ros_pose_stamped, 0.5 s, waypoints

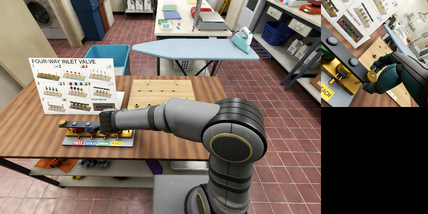R 359 317 969, 4 0 -100, 100 0 4, 36, tips 12 15 105, 20 63 106, 5 63 105. Base. Camera 17 160 1481, 65 0 -76, 1 -100 0
pose: {position: {x: 0.3585, y: 0.3167, z: 0.9688}, orientation: {x: 0.707, y: 0.707, z: 0.012, w: 0.014}}
gripper: {position: 0.0359}
thumb: {thumb_x: 0.0124, thumb_y: 0.0149, thumb_z: 0.1047}
index: {index_x: 0.0197, index_y: 0.0635, index_z: 0.1055}
middle: {middle_x: 0.0055, middle_y: 0.0634, middle_z: 0.1053}
base: {forward: 0.0000, left: 0.0000, turn_left: 0.000}

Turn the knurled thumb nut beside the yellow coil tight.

pose: {position: {x: 0.3590, y: 0.3158, z: 0.9683}, orientation: {x: 0.707, y: 0.707, z: 0.015, w: 0.012}}
gripper: {position: 0.0198}
thumb: {thumb_x: 0.0125, thumb_y: 0.0196, thumb_z: 0.1038}
index: {index_x: 0.0197, index_y: 0.0520, index_z: 0.1056}
middle: {middle_x: 0.0055, middle_y: 0.0539, middle_z: 0.1053}
base: {forward: 0.0002, left: 0.0002, turn_left: 0.000}
